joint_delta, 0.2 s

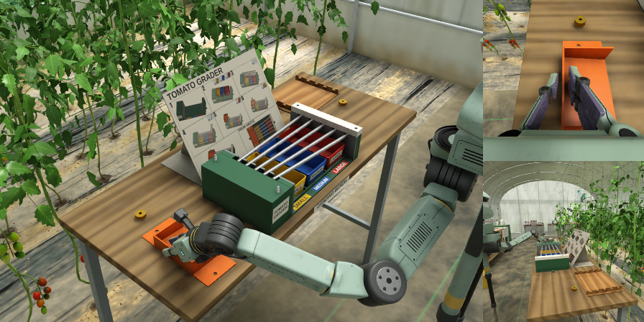R joints -94 71 59 75 94 73 31, 690 536 43, 73 -3 -69, -5 -100 0, 18. Torso joints 607. Base. Camera 4 1109 957, 51 -62 -59, -77 -63 0

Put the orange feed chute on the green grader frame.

R501500500499501498500500 B500500500
